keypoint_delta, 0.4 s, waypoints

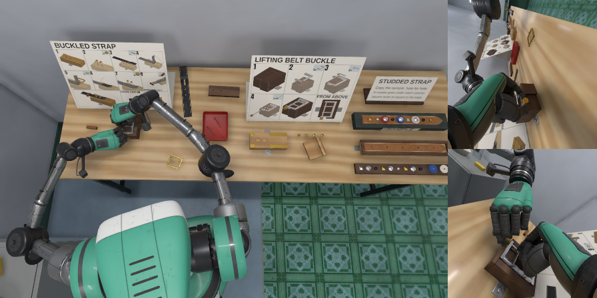R -410 1087 420, -25 97 -5, -95 -26 -18, 0, tips 21 44 81, 17 50 125, 6 43 74, -10 40 66, -22 38 60. L -418 1097 375, 10 78 61, -99 12 1, 6, tips 14 -31 124, 16 -63 125, 7 -43 70, -10 -41 62, -22 -40 56. Base. Camera 1149, 1 96 28, 100 -1 0

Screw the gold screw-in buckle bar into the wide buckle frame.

R500502501500500500500500500t500500500i499504500m500500500r500499500l500500500 L500501501491500500510498500t501506501i499493501m500500502r500500504l501501503 B500500500
